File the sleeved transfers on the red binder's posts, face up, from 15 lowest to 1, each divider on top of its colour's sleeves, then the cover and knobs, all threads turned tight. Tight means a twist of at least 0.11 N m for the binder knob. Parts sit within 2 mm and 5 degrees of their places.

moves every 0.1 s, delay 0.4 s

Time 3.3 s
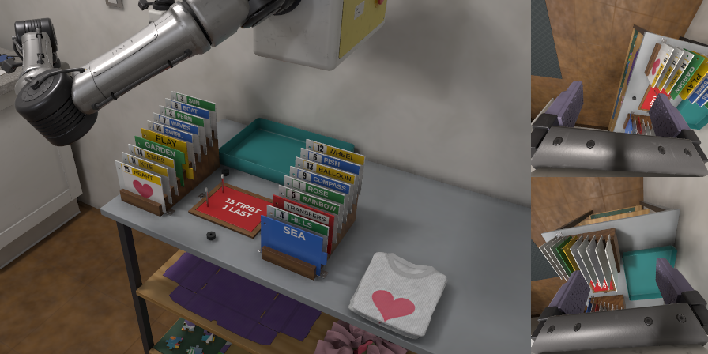C535 R428642627500600500550500587094e509607633 L379641514500600500550500587094e413599440

hold
B500500502
B500500506
B500500513
B499500520
B499500527
B499500533
B499500539
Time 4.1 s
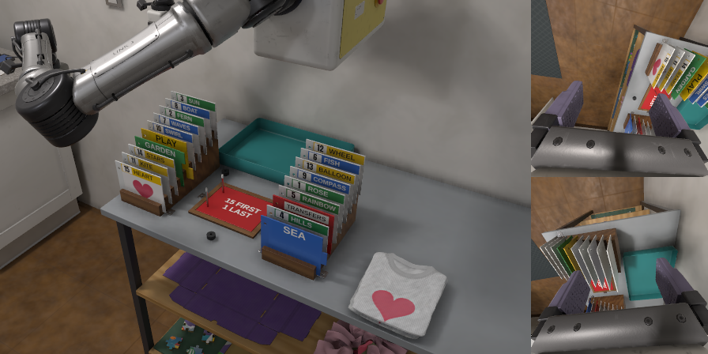C535 R426642625500600500548500588094e507607632 L379641512500600500548500588094e414599438

B498500545
B498500550
B498501555
B498501561
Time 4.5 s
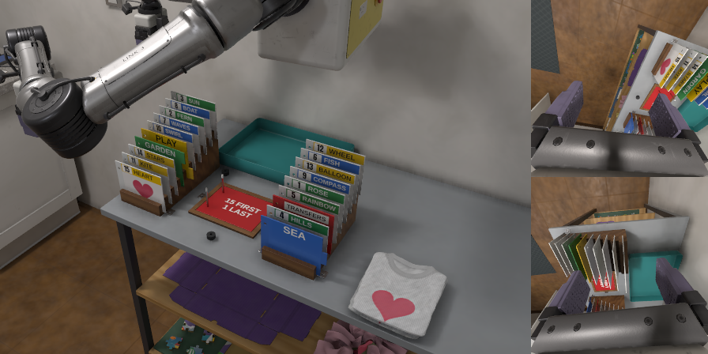C535 R416642614500600500540500592094e496607629 L380641497500600500540500592094e422599427

B497500566
B497500570
B497501574
B497502577
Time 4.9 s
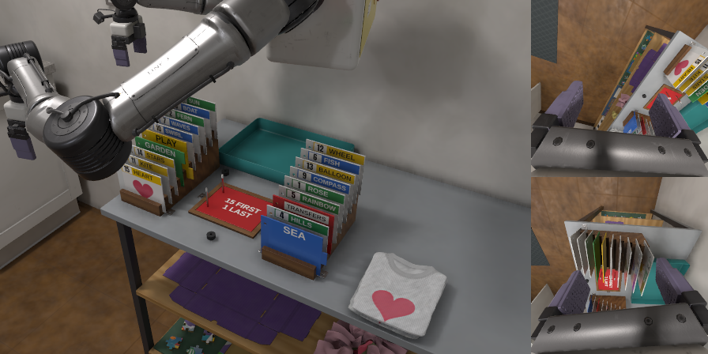C535 R402642594500600500524500597094e478607621 L385641472500600500524500597094e437599410

B497502580
B497502582
B497502584
B497502585
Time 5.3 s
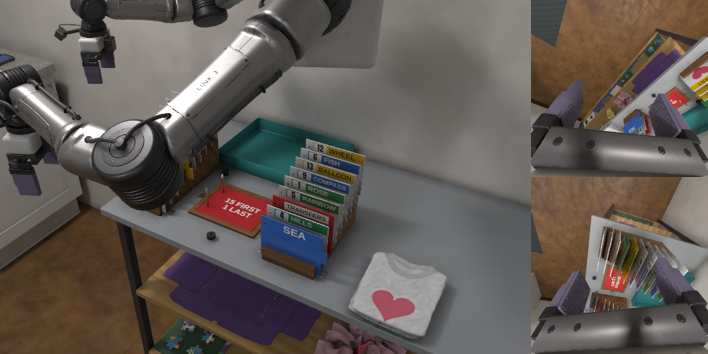C535 R388642563500600500503500600094e456607606 L397641440500600500503500600094e462599391

B497502586
B497503587
B497504587
B497503586
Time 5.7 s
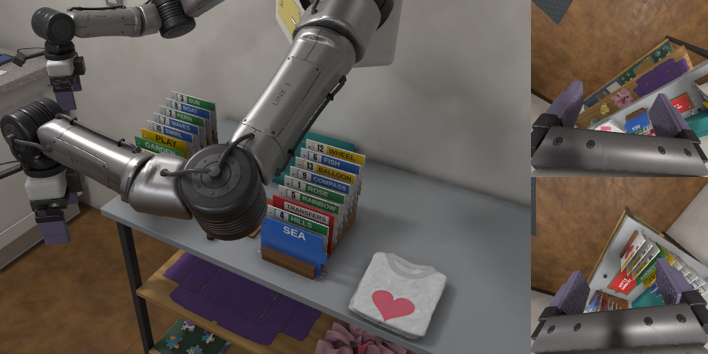C535 R380642524500600500478500598094e436607583 L420641408500600500478500598094e495599376

B497503585
B498503583
B499503581
B499503578
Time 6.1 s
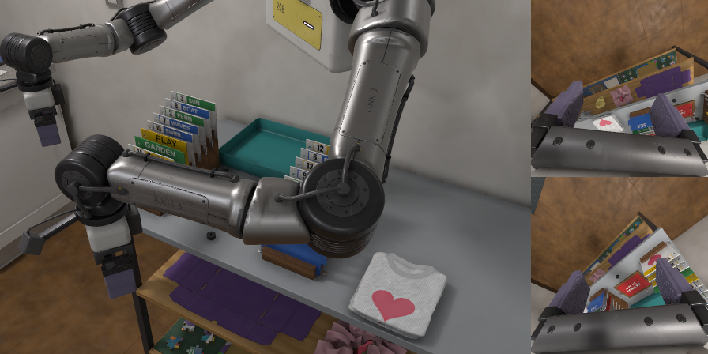C535 R383642483500600500454500589094e421607555 L451641381500600500454500589094e532599370

B499503575
B499503572
B499503567
B499503563
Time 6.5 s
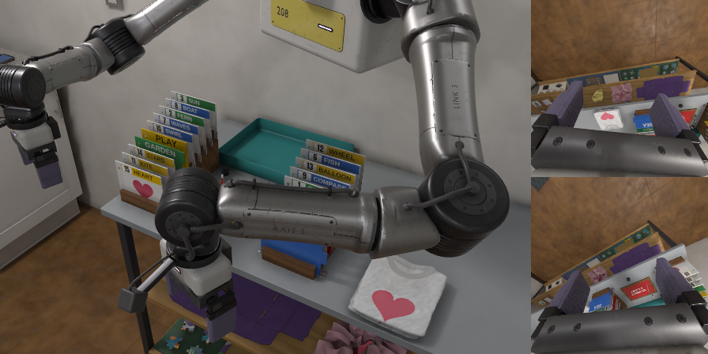C535 R394642447500600500434500575094e414607525 L484641363500600500434500575094e566599372

B500502558
B500502553
B500502547
B500501542
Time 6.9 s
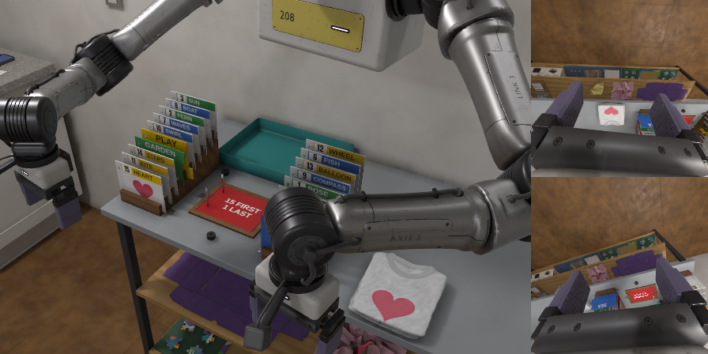C535 R411642418500600500420500560094e414607499 L516641355500600500420500560094e594599379

B500501536
B500501530
B500501522
B500500516
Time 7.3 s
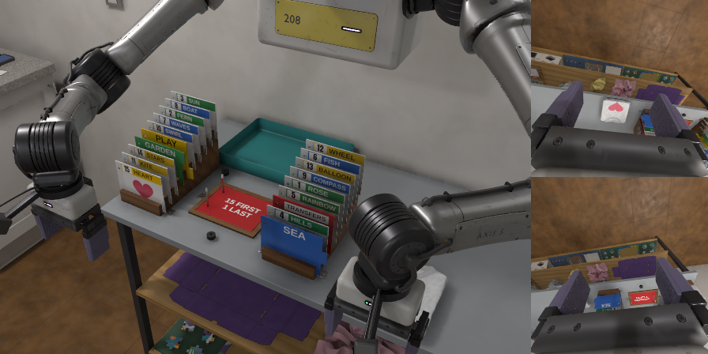C535 R425642400500600500412500548094e417607481 L538641353500600500412500548094e612599388

B500500509
hold
hold
hold
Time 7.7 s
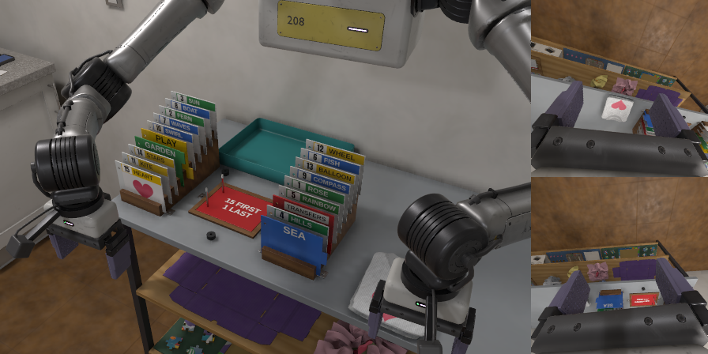C535 R433642392500600500409500542094e420607472 L550641353500600500409500542094e621599394

hold
hold
R497504521500493500460
R494509543500487500460
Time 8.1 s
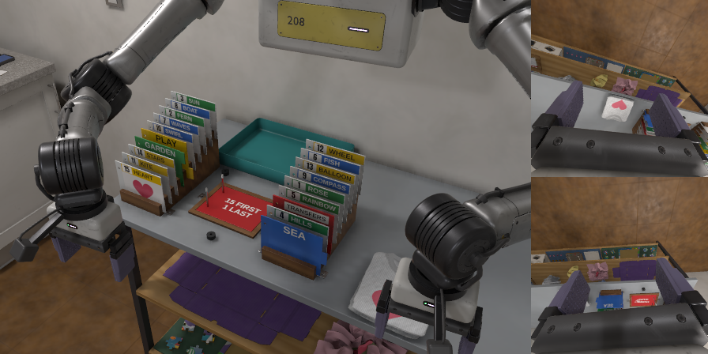C535 R434642391500600500409500541094e420607471 L550641353500600500409500541094e621599394

R492512555500484500460
R493511552500483500500
R493511551501483500460
R493511552501484500460
R493511553500484499460
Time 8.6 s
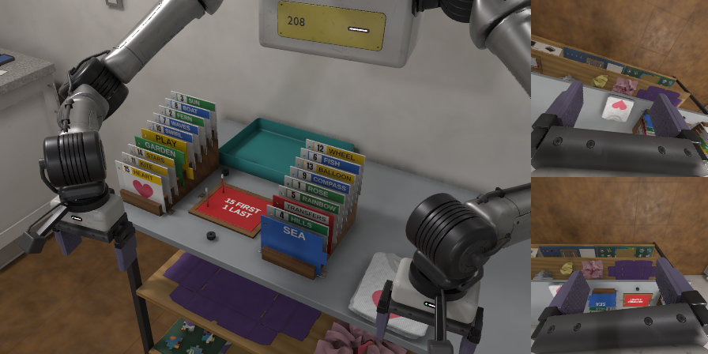C535 R432644403500600500405500530094e413610485 L550641353500600500409500541094e621599394

R493511552500484500460
R493511552501484500462
R494511551501484500500
R493511551500484500500
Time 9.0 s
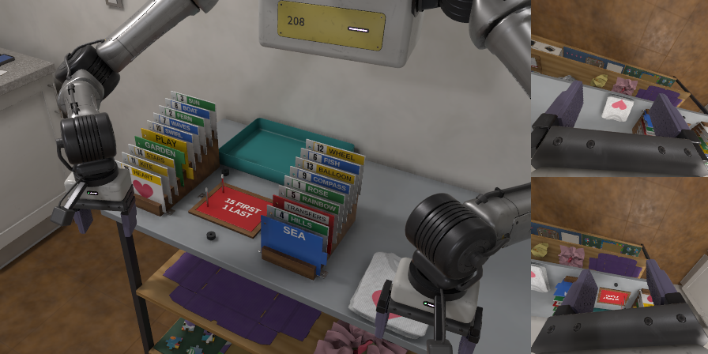C535 R430649425500600500400500506061e405609506 L550641353500600500409500541094e621599394

R493511552500483500500
R493510552501483499500
R493510551501484499500
R493511551500484500500
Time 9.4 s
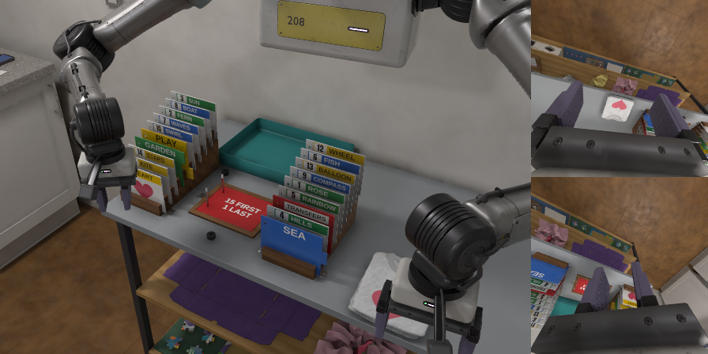C535 R428654447499600500402499482025e399601526 L550641353500600500409500541094e621599394

R493511552500484500500
R493510551500484500500
R493510551500484500500
R493511552500484500500
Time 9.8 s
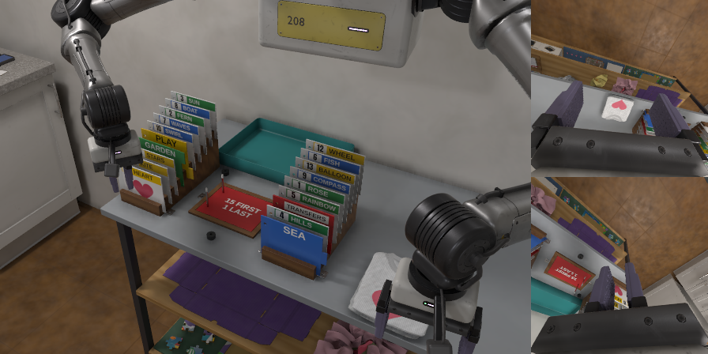C535 R425658469500600500409500458019e396586544 L550641353500600500409500541094e621599394

R493511552500484500500
R494510551501484500500
R494510551501484500500
R493511551500484500500
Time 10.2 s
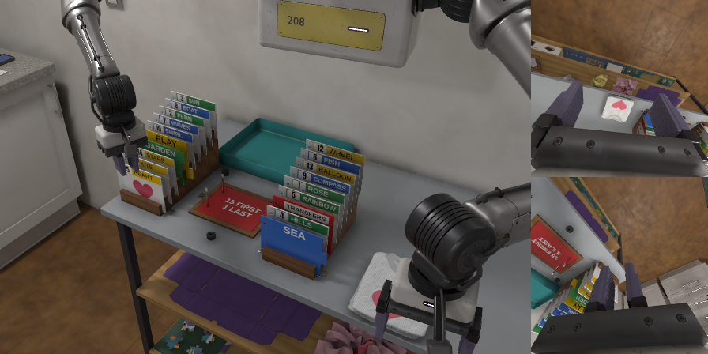C535 R422663491500600500422500438019e395568553 L550641353500600500409500541094e621599394

R493510548500485500500
R496506531500491500500
R499502511
hold
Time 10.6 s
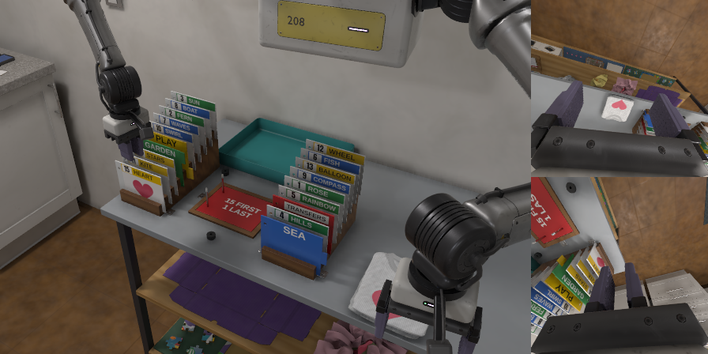C535 R420667513500600500439500421019e395554556 L550641353500600500409500541094e621599394

hold
hold
hold
hold
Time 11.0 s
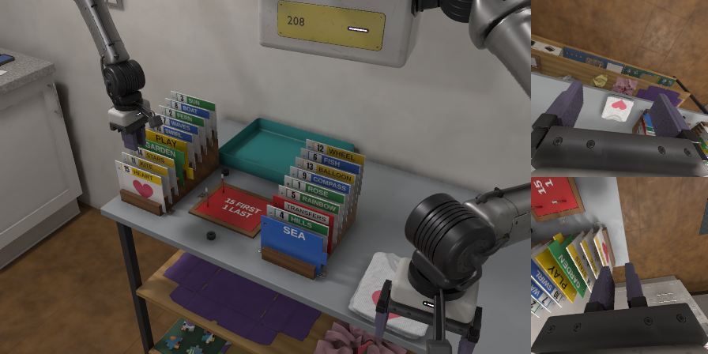C535 R419669524500600500448500415019e395552556 L550641353500600500409500541094e621599394

R499500499
hold
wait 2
R503510505
R506521510
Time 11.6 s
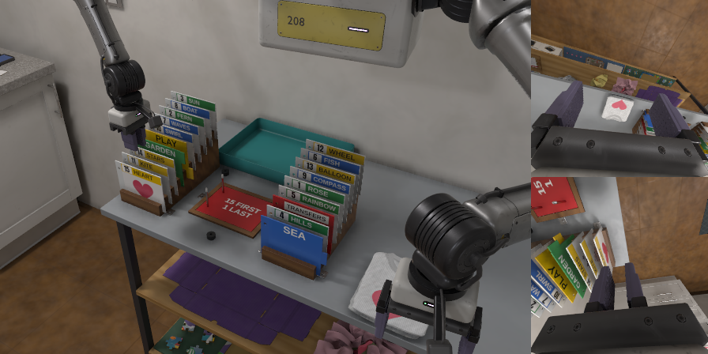C535 R419669524500600500448500415019e395552556 L550641353500600500409500541094e621599394

R509530514
R510535516
R511540518
R511543518
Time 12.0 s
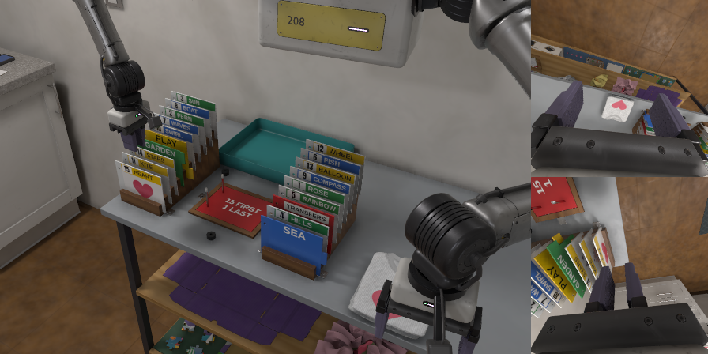C535 R419672525500600500448500415019e395556556 L550641353500600500409500541094e621599394

R509542515
R507541512
R504536508
R502529504
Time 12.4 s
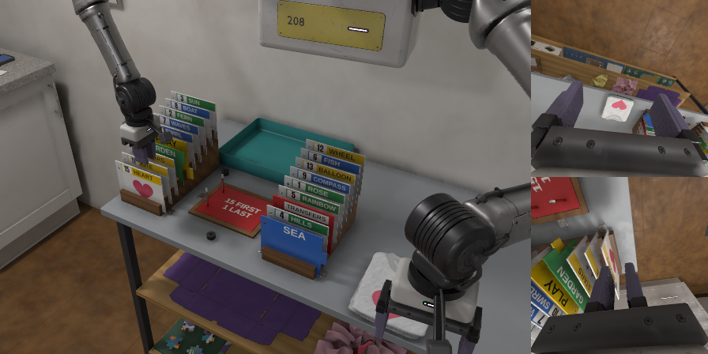C535 R424688532500600500448500415019e397571558 L550641353500600500409500541094e621599394

R501516502
R500505500
hold
hold
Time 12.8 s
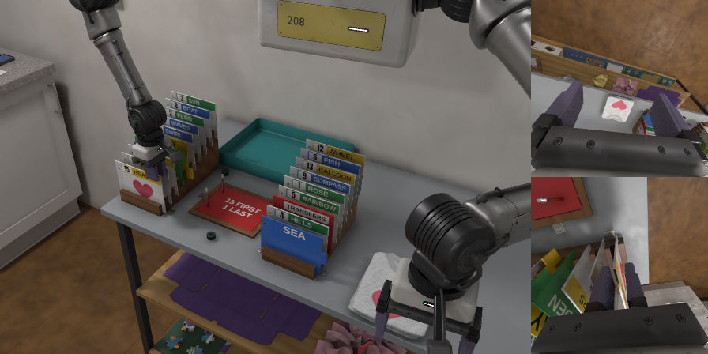C535 R426704536500600500448500415019e401585559 L550641353500600500409500541094e621599394

hold
hold
hold
R500500501
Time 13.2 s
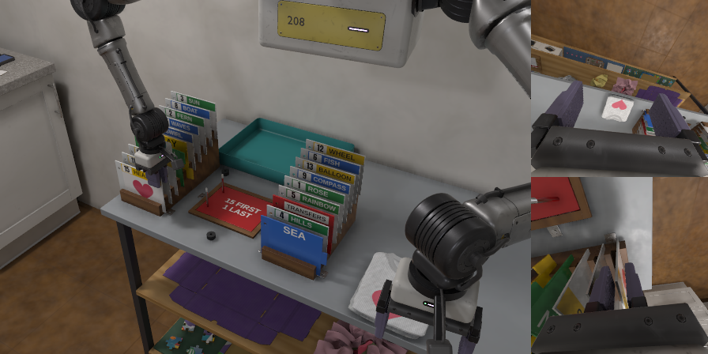C535 R426707536500600500448500415019e402586559 L550641353500600500409500541094e621599394

hold
hold
hold
R500500500500500500482
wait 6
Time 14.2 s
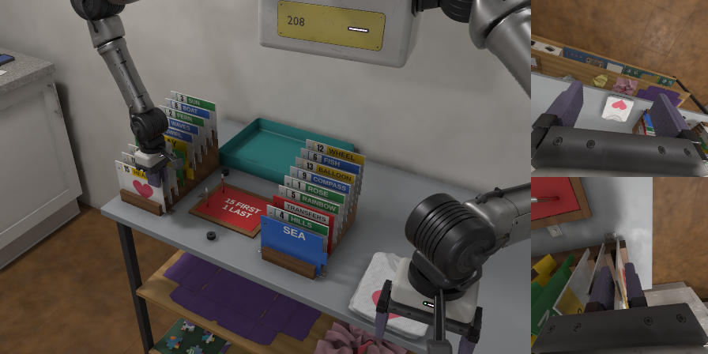C535 R426707537500600500448500415019e402586559 L550641353500600500409500541094e621599394

hold
R500490500
R500472500
R502462499498500501500
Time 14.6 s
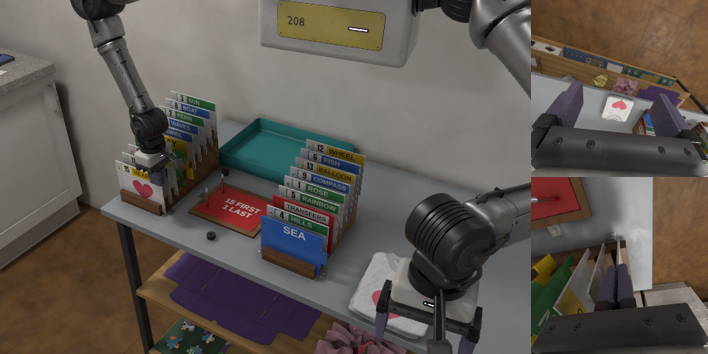C535 R426707537500600500448500415002e402586559 L550641353500600500409500541094e621599394

R508463497494500504500
R516469494489499506500
R522474492485499508500
R527479491483500509500
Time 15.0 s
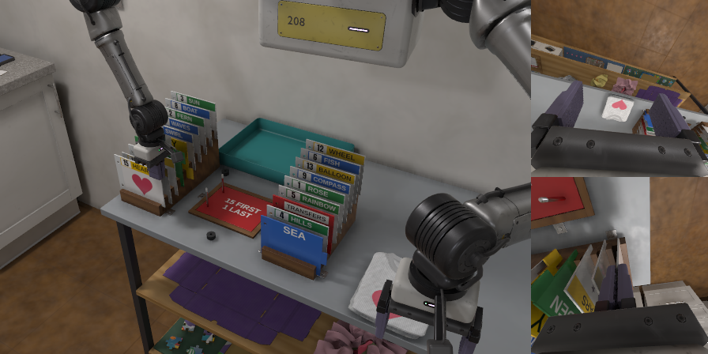C535 R427697537499600499448498415002e399578559 L550641353500600500409500541094e621599394

R531484490483501510500
R535489490482500510500
R538492491482500510500e516534513
R540496492482500510500
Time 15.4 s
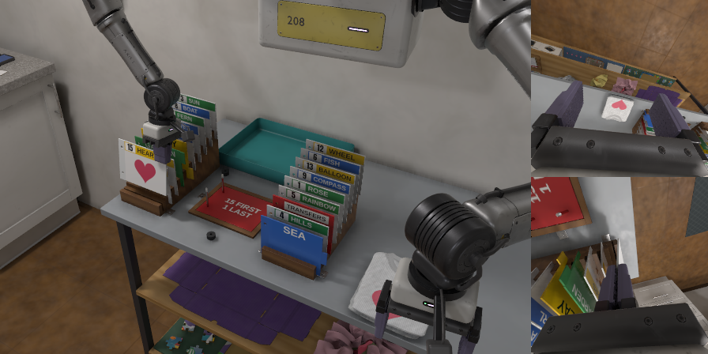C535 R435686534488597480450476417002e399573561 L550641353500600500409500541094e621599394

R541500492482500510500
R543504496483500510500
R543508499483500510500
R542513501483500511500
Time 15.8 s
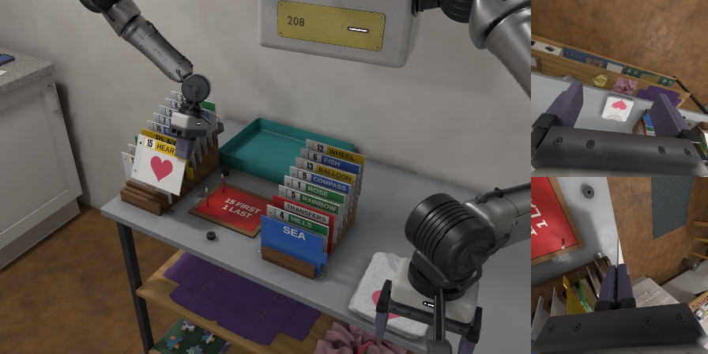C535 R451682529473586456455449427002e406586567 L550641353500600500409500541094e621599394

R542517504483500511500
R541521508483500510500e551541508
R538524511483500510500e552538503
R536527512483500510500e554536501
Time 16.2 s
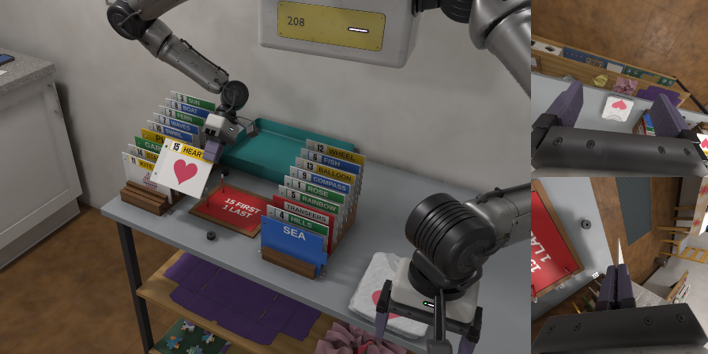C535 R469685528461567437465426443002e423606575 L550641353500600500409500541094e621599394

R534528515484500510500e557534498
R530528516484500510500
R526527515484500509500
R521525513485500509500
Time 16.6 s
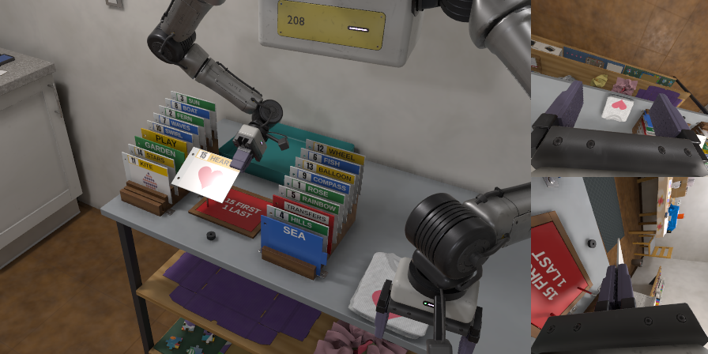C535 R485695532453542423478409464002e446623576 L550641353500600500409500541094e621599394

R516523511488500508500e558518485
R510518507493500505500e547511487
R504513504498500502500e528506490
R498508502e512503494
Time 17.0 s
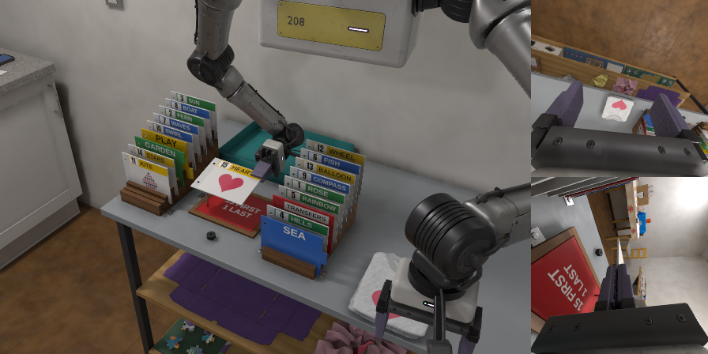C535 R497706538449515416492401487002e471635572 L550641353500600500409500541094e621599394

R497504500e503502498
Re500501500
R500500500
hold
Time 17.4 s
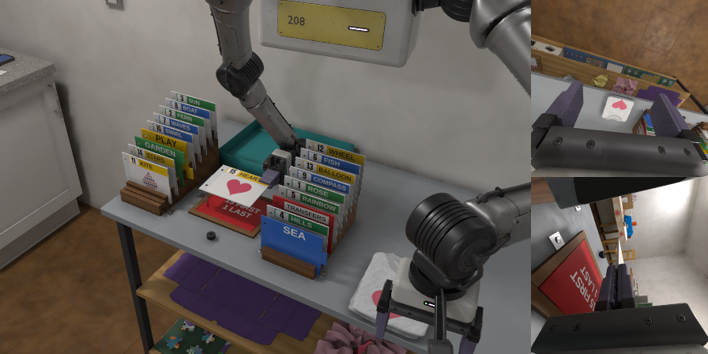C535 R500712540448507415496400494002e485638567 L550641353500600500409500541094e621599394

hold
R501501502
R501501502499500501500
R501501502
R500502500
R499502500499500496500
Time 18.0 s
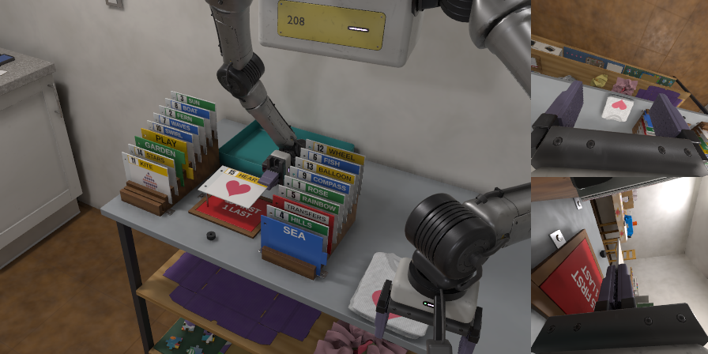C535 R500712540448507415496400494002e486638567 L550641353500600500409500541094e621599394

R499501499497501492500
R498502500495501489500
R498504500494501487500
R497505500494501487500
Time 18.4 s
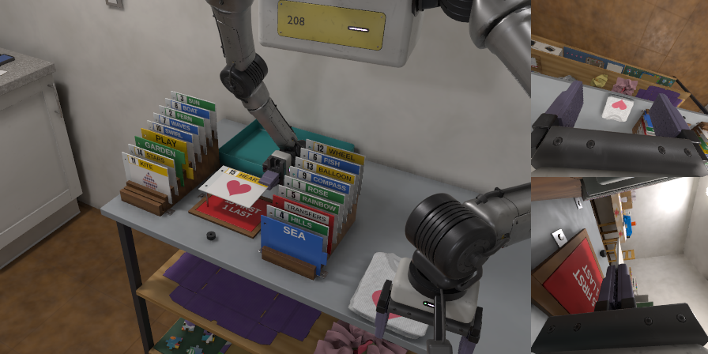C535 R500713541448506415496400495002e487639566 L550641353500600500409500541094e621599394

R496504500495501489500
R497503500497501492500
R498501500499501495500
hold
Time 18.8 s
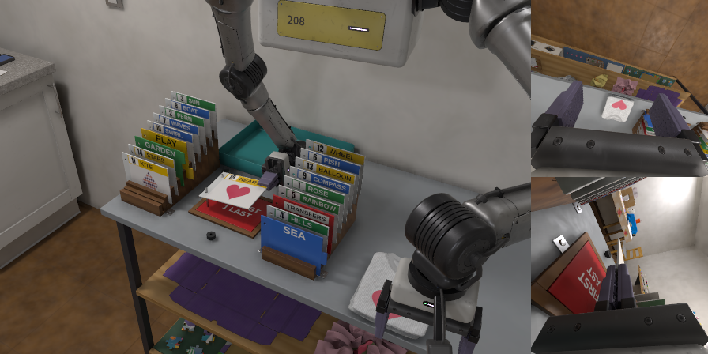C535 R500714540448508415480402503002e487639565 L550641353500600500409500541094e621599394

R500500501
R500500501499500500500
hold
R500500500
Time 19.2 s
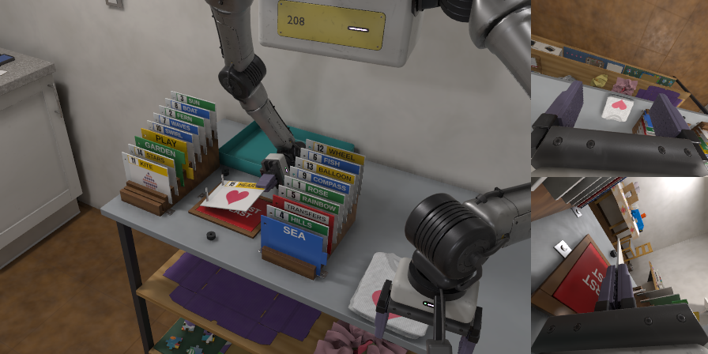C535 R498715540448510415470405507002e486639566 L550641353500600500409500541094e621599394

R500500500500500500516
hold
hold
hold
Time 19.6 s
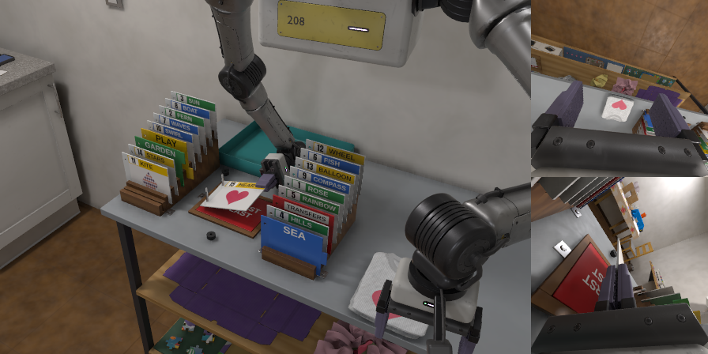C535 R498715541448510415469405508002e486639565 L550641353500600500409500541094e621599394

hold
hold
R502500499
R514500492
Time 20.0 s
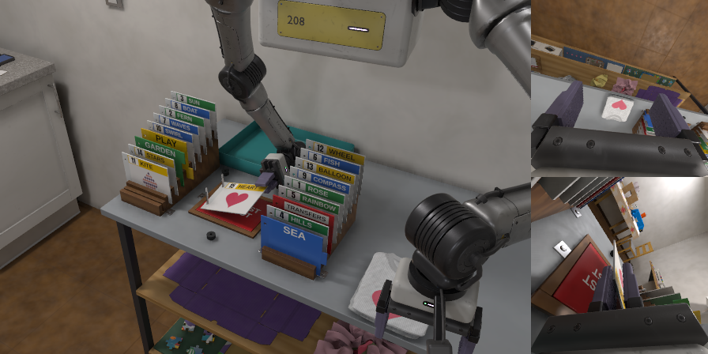C535 R498715541448510415469405508018e486639565 L550641353500600500409500541094e621599394

R524499486
R521489488
R508478495501500500500
R496474500502499500500
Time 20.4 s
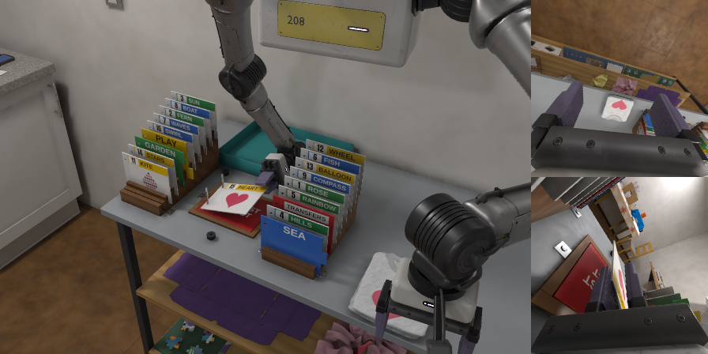C535 R500715540448510415470405508018e488639564 L550641353500600500409500541094e621599394

R492475499504499499500
R489478498506499497500
R485479499507498497500
R482481499508498497500
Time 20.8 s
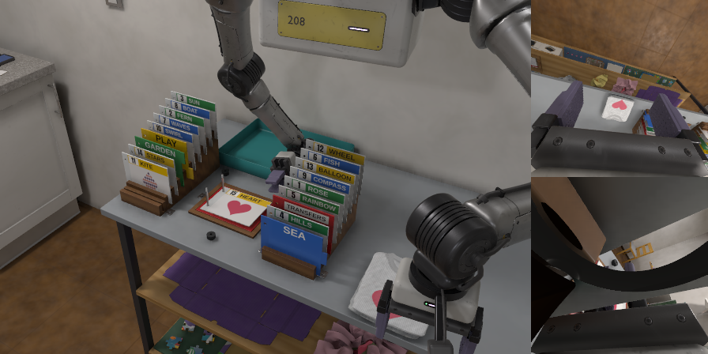C535 R505708536448511415469405506018e482637569 L550641353500600500409500541094e621599394

R480483499510498496500
R477485499512498495500
R474486499513497495500
R473488499513497495500
